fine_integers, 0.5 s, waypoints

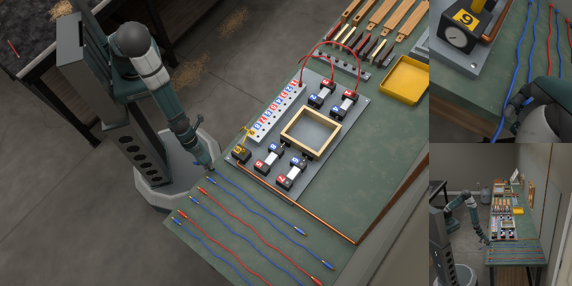R 219 -358 834, -8 20 -98, 36 -91 -22, 36, tips 15 11 113, 15 81 113, 6 43 74. Base. Camera 326 -1014 2100, -3 50 -87, 96 -22 -16
21948,-35838,83430,-28705,-5529,622,3635,1511,1100,11256,1495,8133,11326,648,4337,7394,0,0,0

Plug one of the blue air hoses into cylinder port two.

21203,-35263,84872,-28556,-4207,51,1741,1712,2300,10656,1734,6804,10740,650,4404,7432,4,0,-2
